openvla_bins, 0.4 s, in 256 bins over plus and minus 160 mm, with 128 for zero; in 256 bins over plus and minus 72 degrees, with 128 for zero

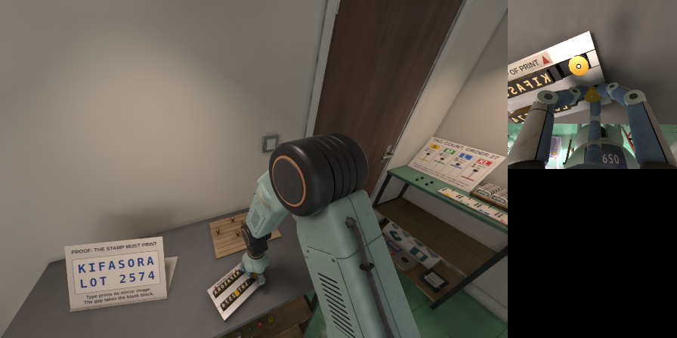R 6 409 652, 0 85 52, 99 7 -12, 19, tips 0 -18 146, 16 7 146, -11 13 146. Base. Camera 726, 0 -85 -52

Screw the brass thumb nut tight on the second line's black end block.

128 123 125 128 128 128 52 128 120 128 137 131 129 122 135 129 128 128 128
